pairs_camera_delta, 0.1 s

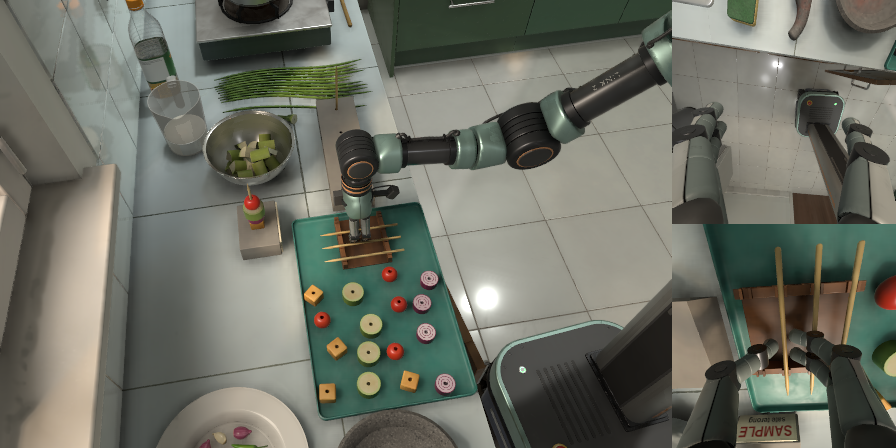R 44 10 1180, 3 56 83, 15 81 -56, 11, tips 0 -15 146, 12 14 147, -12 14 147. L 382 387 614, 3 56 83, -25 -80 55, 126, tips 0 75 145, 12 -74 147, -12 -74 147. Base. Camera 1014, -3 -56 -82

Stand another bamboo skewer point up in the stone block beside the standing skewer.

R: position x=+0 y=+1 z=-1 rotation rx=+0.0 ry=-0.1 rz=-0.2 grip=-10 thumb thumb_x=+0 thumb_y=+6 thumb_z=+0 index index_x=+0 index_y=-4 index_z=+0 middle middle_x=+0 middle_y=-4 middle_z=+0 | L: rotation rx=-0.1 ry=+0.0 rz=+0.0 | base forward=+0 left=+0 turn_left=+0.0
